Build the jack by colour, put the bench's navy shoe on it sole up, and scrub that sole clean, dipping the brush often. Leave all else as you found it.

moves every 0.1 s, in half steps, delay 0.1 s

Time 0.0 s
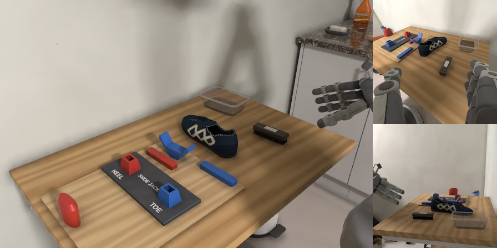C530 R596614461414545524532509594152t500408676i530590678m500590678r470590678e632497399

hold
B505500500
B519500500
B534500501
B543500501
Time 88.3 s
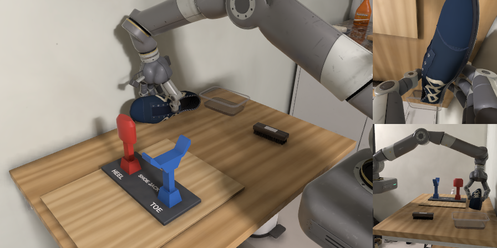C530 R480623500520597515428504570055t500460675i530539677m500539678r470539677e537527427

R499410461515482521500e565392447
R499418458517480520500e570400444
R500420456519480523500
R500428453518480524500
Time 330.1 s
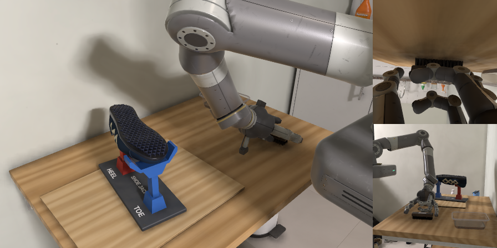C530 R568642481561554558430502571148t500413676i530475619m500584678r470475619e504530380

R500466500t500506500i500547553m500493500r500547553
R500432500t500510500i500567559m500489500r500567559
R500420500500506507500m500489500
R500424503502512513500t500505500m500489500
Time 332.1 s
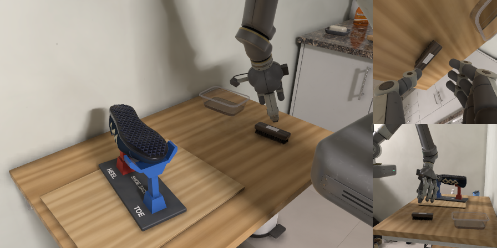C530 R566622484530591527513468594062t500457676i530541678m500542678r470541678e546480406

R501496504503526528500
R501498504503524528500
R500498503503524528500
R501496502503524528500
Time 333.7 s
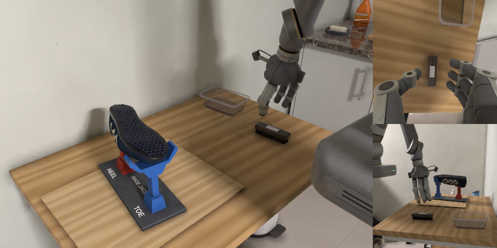C530 R564620485492596526568486572063t500456676i530542678m500542678r470542678e580470415

R444460461499506506500t500479500i500520500m500520500r500520500
R434454454498506507500t500482500i500517500m500517500r500517500
R427452451497506510500
R425454448497508510500r500504500
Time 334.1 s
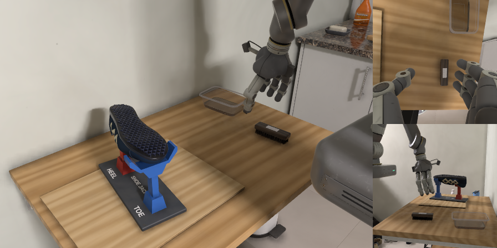C530 R550610476487596526572491569101t500437676i530561678m500562678r470562678e577465402

R422458448497508510500
R418462446497508510500
R420464445497508510500
R420464445497508512500
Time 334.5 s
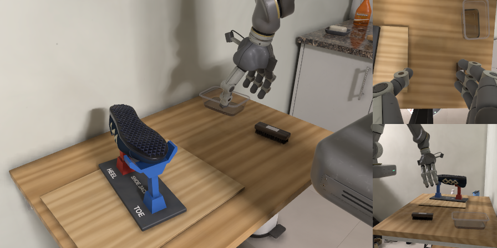C530 R532601464482595525577498564104t500435676i530562678m500563678r470563678e577461390

R420466445497508512500
R420468445496508508500
R417468444495508506500
R417470444495508506500
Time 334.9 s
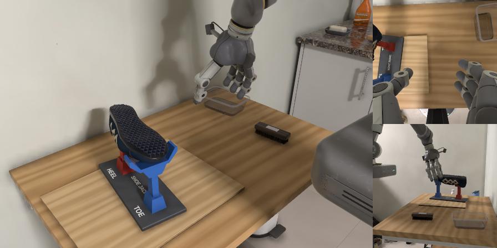C530 R514594451477594524581505559104t500435676i530562678m500563678r470563678e578460383

R418472446494508505500
R417472444491508504500
R414474444491508504500
R414476444494508505500
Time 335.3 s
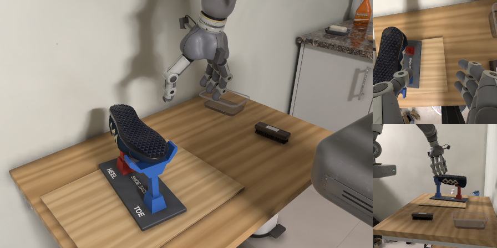C530 R495588439476595520584510553104t500435676i530562678m500563678r470563678e575460380

R416480443494508505500
R416484443492508503500
R418492446492508503500
R425502451494508505500
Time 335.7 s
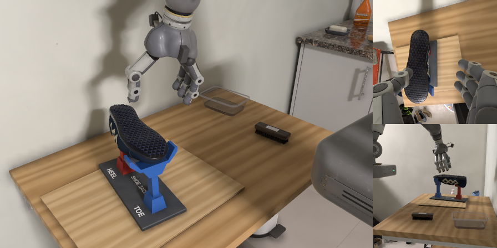C530 R477584426475595517588515546104t500435676i530562678m500563678r470563678e567463377

R448518466495506504500
R473530483
R488524494
hold
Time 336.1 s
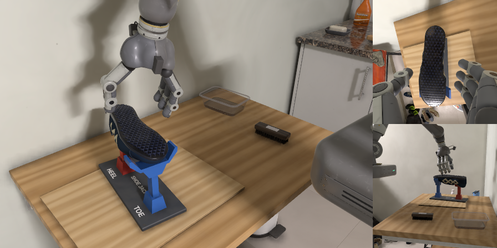C530 R469589421475595516589516543104t500435676i530562678m500563678r470563678e559465377

hold
hold
hold
hold
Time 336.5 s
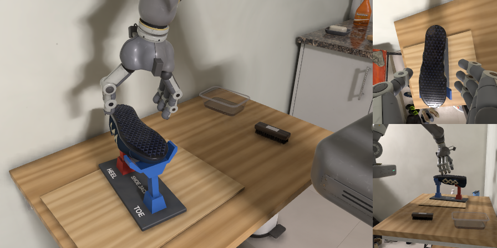C530 R469589421474595516588517544104t500435676i530562678m500563678r470563678e559465377

R494514502t500508500i500495500m500495500r500495500
R488530504502502499500
R483544507500502497500t500506500i500495500m500495500r500495500
R483546507t500502500i500495500m500495500r500495500
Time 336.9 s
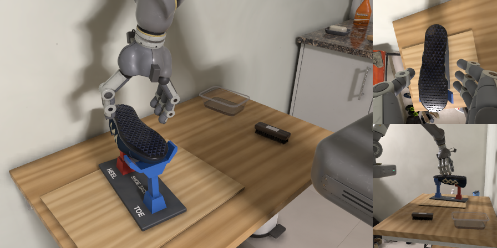C530 R466595422475596516589516543093t500442676i530558678m500558678r470558678e554468377

R489542508i500495500m500495500r500495500
R492536506i500495500m500495500r500495500
R492528503t500502500i500495500m500495500r500495500
R494522502t500504500i500495500m500495500r500495500
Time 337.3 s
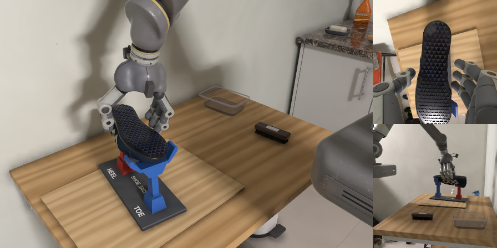C530 R464603423476596516589515543087t500442676i530552678m500553678r470553678e547472379

R497514502i500495500m500495500r500495500
R500508503t500505500i500495500m500495500r500499500
Rt500505500i500495500m500495500r500501500
Rt500505500i500495500m500495500
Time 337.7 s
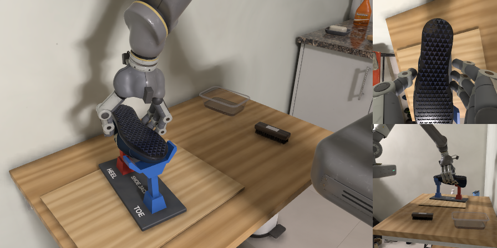C530 R464605424476596516589516543077t500447676i530547678m500547678r470551678e546473380

R500500500t500505500i500495500m500495500
R500500500500502500500t500505500i500495500m500495500
Rt500500501i500495500m500499500
Rt500499500i500495500
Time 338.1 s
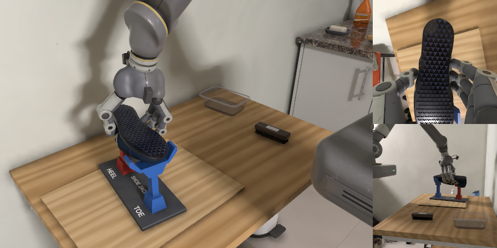C530 R464605424476596516589516542071t500449676i530542678m500543678r470552678e546473379

Rt500506500i500498500m500497500r500497500
Rt500517498i500495499m500492499r500492500
Rt500526495i500491498m500488498r500487499
Rt500527495i500488498m500486498r500486499
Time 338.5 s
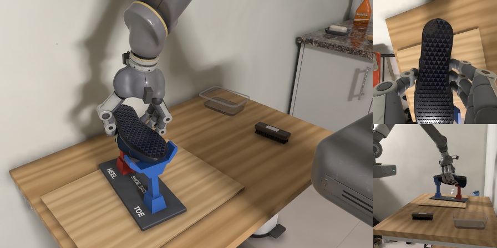C530 R464605424476596516589516542067t500452676i530540678m500542678r470550678e546473379

R500498500t500527494i500486497m500484497r500484498
R500496500502498499500i500485497m500483497r500484498
R499492498504496495500t500525494r500484498
R498494497506494491500t500525494
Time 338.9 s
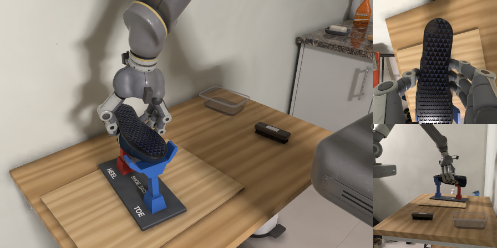C530 R463605424477596517589513544061t500455675i530537677m500539678r470547678e545473379

R498496497506494488500e490506493
R498498497506494488500
R499500498506492488500
R498502497506494491500
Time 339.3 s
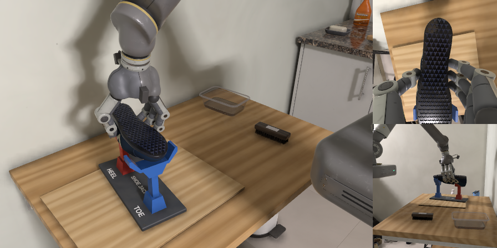C530 R463605423485597521587503549060t500456675i530536677m500539678r470545678e543475377

R499504498504496495500
R502504499
R502504499
R500504500
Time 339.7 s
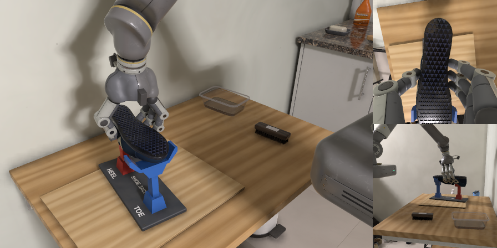C530 R463606423486597522586501550059t500456675i530536677m500539678r470545678e541475376

R500502500
hold
hold
Rt500512498i500494499m500493499r500494499
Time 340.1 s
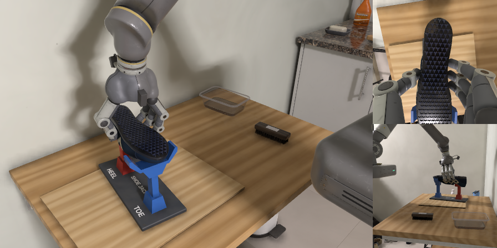C530 R463606423486597522586501550059t500456675i530536677m500538678r470545678e541476376

Rt500499500i500499500m500500501r500500501
Rt500499500i500501500m500502500r500502500
Rt500498500i500503500m500503500r500503500
Rt500498500i500504500m500504500r500503500
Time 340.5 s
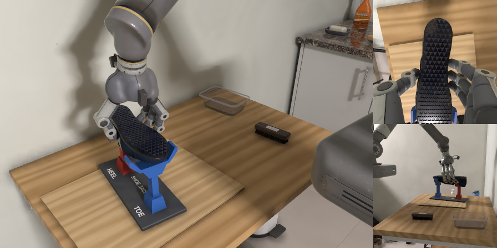C530 R463606423486597522586501550065t500453675i530538677m500541678r470548678e541476376

Rt500493500i500512500m500511500r500507500
Rt500485500i500519500m500519499r500513500
Rt500485500i500515501m500515500r500510500
Rt500492500m500507500r500504500
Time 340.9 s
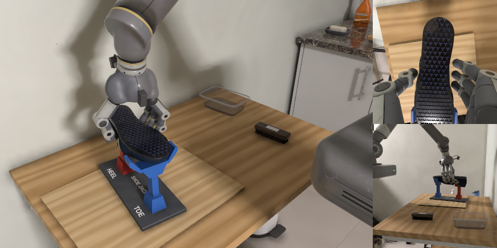C530 R463606423486597522586501550092t500441676i530555678m500557678r470559678e541476376

Rt500499500r500499500
Rm500499500
R500500500
hold
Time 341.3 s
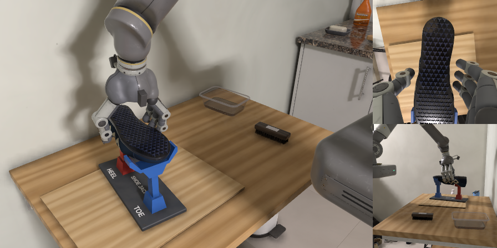C530 R463606423486597522586501550095t500440676i530557678m500558678r470558678e541476376

hold
hold
hold
R502496499
